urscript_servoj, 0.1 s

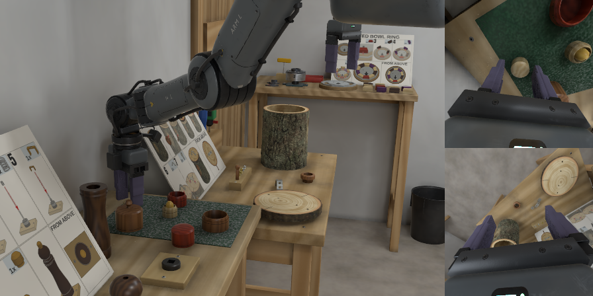R joints -39 117 20 111 -62 11 128, 408 -448 301, 0 0 -100, 0 100 0, 94. L joints 35 -11 -6 41 23 -77 74, 591 130 28, 0 0 -100, -100 9 0, 52. Torso joints 761. Base. Camera -390 854 487, 66 -70 -27, -72 -69 1
servoj([-0.6856, 2.0393, 0.3530, 1.9383, -1.0854, 0.1994, 2.2276]) # right
rq_move(0) # right
servoj([0.6081, -0.1914, -0.1101, 0.7211, 0.3981, -1.3358, 1.2969]) # left
rq_move(114) # left
set_torso([0.761])
set_base([0.000, 0.000, 0.0000])

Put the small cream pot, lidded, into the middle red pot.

servoj([0.6159, -0.1936, -0.0984, 0.6912, 0.3871, -1.3104, 1.3018]) # left
set_base([0.000, 0.000, 0.0001])
